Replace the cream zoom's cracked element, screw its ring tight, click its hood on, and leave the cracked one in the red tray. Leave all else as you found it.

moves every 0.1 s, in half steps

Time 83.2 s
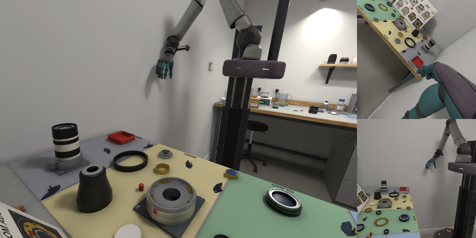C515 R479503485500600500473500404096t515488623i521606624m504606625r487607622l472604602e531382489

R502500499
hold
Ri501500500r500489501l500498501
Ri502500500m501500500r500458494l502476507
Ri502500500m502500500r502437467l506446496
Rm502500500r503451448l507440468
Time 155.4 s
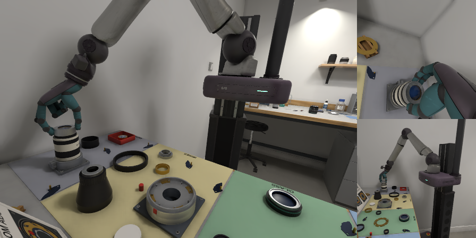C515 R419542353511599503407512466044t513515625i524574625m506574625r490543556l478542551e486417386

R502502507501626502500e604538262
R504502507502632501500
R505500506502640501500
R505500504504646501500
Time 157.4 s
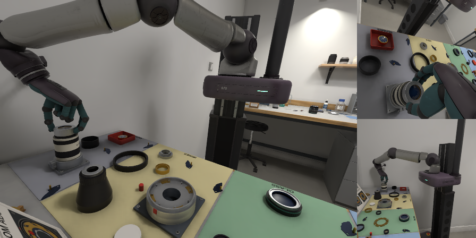C515 R419542353491600497594510531044t514515624i523575625m506575625r490543556l478542551e482461352

hold
Rt502522496
Rt501511499i499495500m500494499
R502500499499498502500t500499500i500501500m500501500
R502500501499496502500t500498500i500502500m500502500
R500500500499492502500t500496500i500504500m500504500
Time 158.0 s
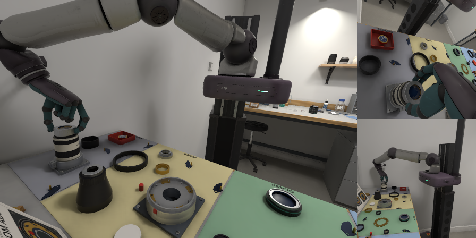C515 R419542353490599497594510532049t515513624i524577625m506577625r490543556l478542551e482461352

R500500500500476500500t500493500i500509500m500509500r500498502l500499502
R500498500500452500500t500495500m500509500r500499504l500499503
R500498500500416500500i500505500m500505500r500497504l501498506e539498455
R500498500500386500500t501500500i500501500r500499506l500500504
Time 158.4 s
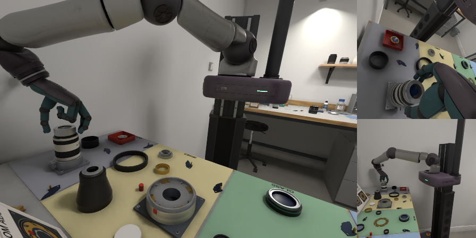C515 R419542353491599494581511557062t514508624i524585626m506585625r490541560l478540555e485461349

R500496500500364500500r500500504l500500502
R499496502500354500500r500500504l500500502
R501496504502348501500t500501500e602452426
R501496502502348501500r500500502
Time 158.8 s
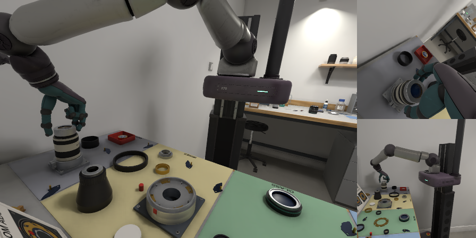C515 R419542353498599488519512597061t515508624i524585626m506585625r490540565l478540558e497456338

R503496503502346501500l500500501
R503496503502348501500r500500501
R503498503501346502500l501500501
R504498501501348502500
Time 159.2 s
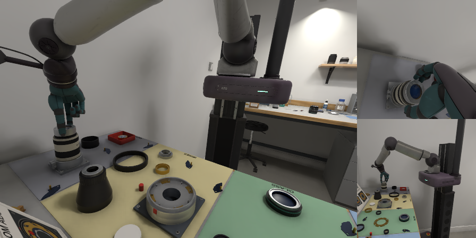C515 R419542353507599490442512581061t515509624i524585626m506585625r490540566l479540559e509444334

R504498501501348502500
R504500501501350502500l500499501
R502498501499358502500
R501496498499366504500
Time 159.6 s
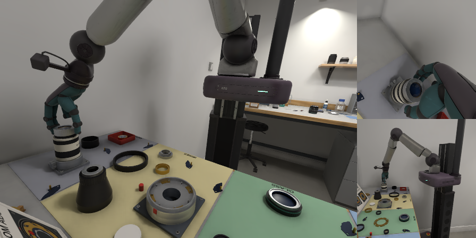C515 R420543354513599499402513516061t515509624i524585626m506585625r490540566l479539560e502425350

R499492496497376503500
R500490494496380505500e404464732
R499488496495382503500
R499488496495380503500
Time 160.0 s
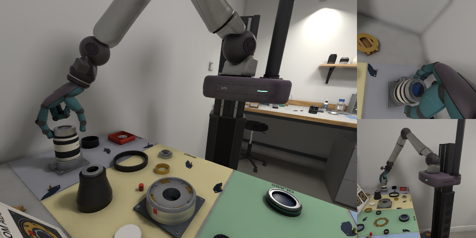C515 R420543353511599507412513454061t515509624i524585626m506585625r490540566l479539560e486417383

R496488499495374503500
R496486501495366503500
R495486503495358503500
R494488505496352501500
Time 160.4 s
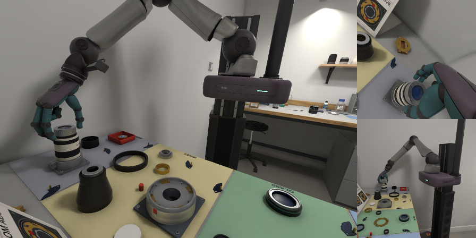C515 R420542352504599512465513407061t515509624i524585626m506585625r490540566l479539560e475428415

R496492505496350499500
R498494506496350499500
R500496506497350497500
R503498505497348497500
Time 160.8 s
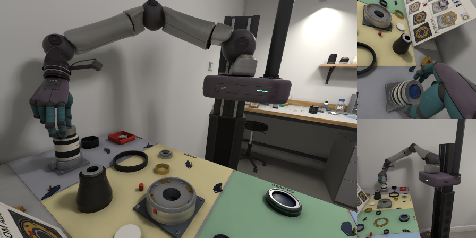C515 R419542353495599510543512410061t515509624i524585626m506585625r490540566l479539560e468447422

R503500505499348498500
R505500504501348498500
R505498504501348498500
R506498502501348498500
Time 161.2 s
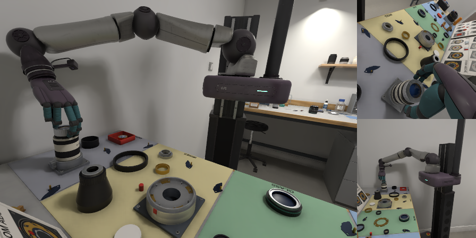C515 R419542353489599503595511470061t515509624i524585626m506585625r490540566l479539560e464458407

R504498501501356498500
R504496501502376499500
R503496503502402499500
R503496503502438499500
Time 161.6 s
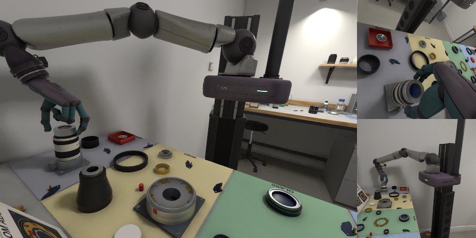C515 R419542353490599496594511533061t515509624i524585626m506585625r490540566l479539560e464460394

hold
R502498501
hold
hold
hold
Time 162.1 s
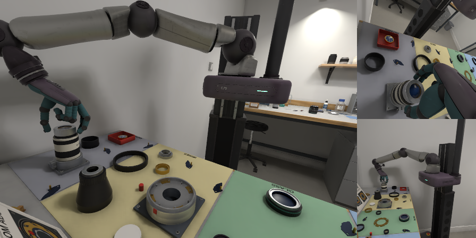C515 R419542353491600496590510542061t515509624i524585626m506585625r490540566l479539560e465459392

hold
hold
R504498501
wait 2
Rt500503500i500498500m500498500
Rt500505500i500495500m500495500
Rt500505500
Rt500505500i500495500m500495500
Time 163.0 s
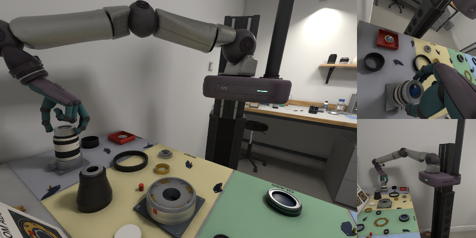C515 R419542353491600496590510541052t515513624i523581626m506581625r490540566l479539560e465459392

Rt500504500i500495500m500495500
Rt500504500i500495500m500495500
Rt500501500i500499500m500499500
Rt501517497i499492499m500492498r500500498l500500498
Rt502533491i499484496m500485495r500500497l501500497
Rt504541486i498478495m500480493r500500497
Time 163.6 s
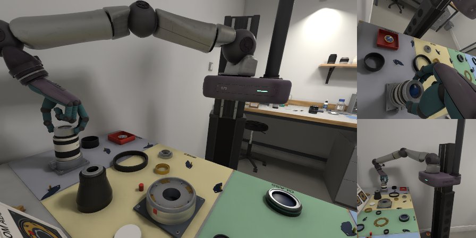C515 R419542353491600496590510541044t515518624i524577625m506577625r490540564l479539557e465459392

R503496503r500500497l501501497
R503496503499514502500t504541486i498477495m500479494r500500497
R504496501499536502500m500479493r500500497l500500498
R504496501499572502500t504541485r500500497l500500498e493510538
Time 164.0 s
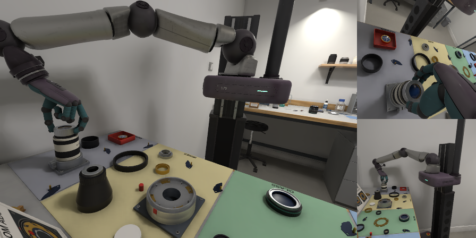C515 R419542353490599497594510532043t515518624i525576625m506576625r490540560l479539555e465459393

R502498501500606500500
R502498501500632500500r500501497l500501498
R502496501500646500500
R502496501498652499500
